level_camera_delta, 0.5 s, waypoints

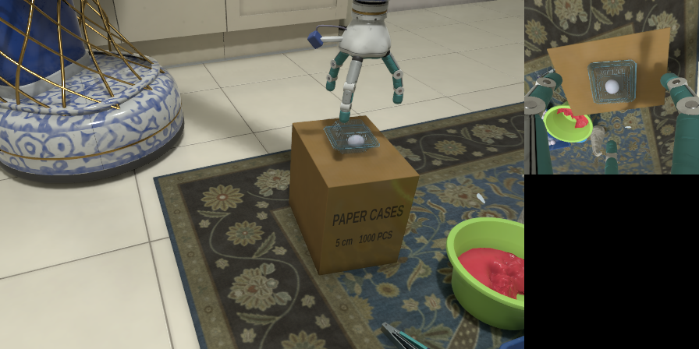R 182 341 739, 1 100 0, 46 0 89, 140, tips 0 -79 147, 68 39 147, -67 39 147. Camera 693, 0 58 82, 100 0 0

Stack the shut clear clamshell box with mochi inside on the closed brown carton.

R499474500500500501501t500500500i500500500m499500500
